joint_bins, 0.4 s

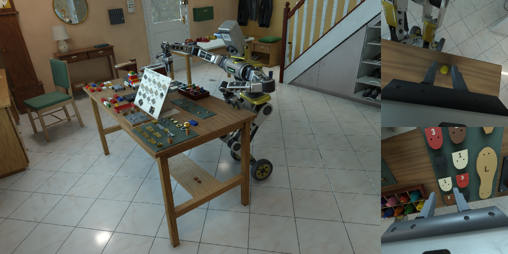R joints 120 51 -105 63 -77 106 1, 501 -400 981, -1 0 -100, 19 -98 0, 42. L joints 105 76 -109 129 -62 98 -116, 224 270 816, -51 -10 -85, -19 98 0, 34. Torso joints 253. Base. Camera 1158 1874 1609, -30 -84 -45, -92 37 -8

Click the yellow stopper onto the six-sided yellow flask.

128 128 128 128 128 128 128 97 128 128 128 129 127 128 129 0 128 128 128 128
